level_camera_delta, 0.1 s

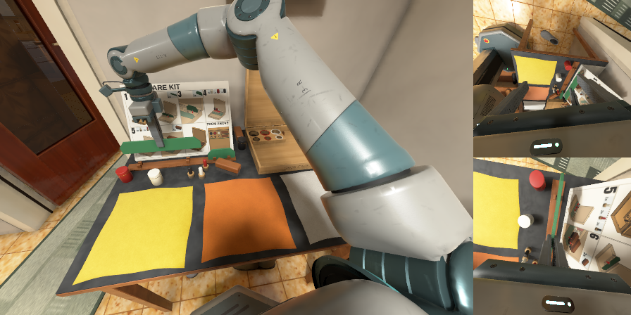R -279 345 474, 0 100 1, -14 -1 99, 5. L -524 178 231, 45 87 22, -45 0 89, 128. Head -26 41. Camera 459, 0 66 75, 100 0 0

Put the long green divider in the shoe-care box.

R546485508500500500495 L500500500
